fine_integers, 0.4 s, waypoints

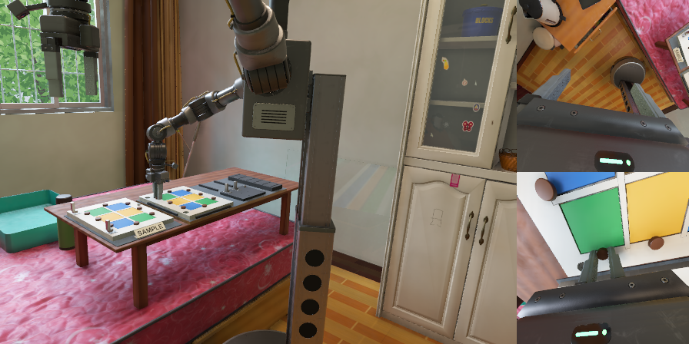R 544 -346 826, 0 0 -100, -81 59 0, 20. L 417 508 1311, 0 0 -100, 0 -100 0, 110. Base. Camera 45 1178 1337, 3 -97 -24, -100 -4 5
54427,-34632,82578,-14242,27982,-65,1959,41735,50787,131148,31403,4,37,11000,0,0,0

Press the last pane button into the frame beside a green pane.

54376,-34693,82169,-14423,27910,30,3158,42026,50634,131128,31417,5,3,11000,2,-1,7
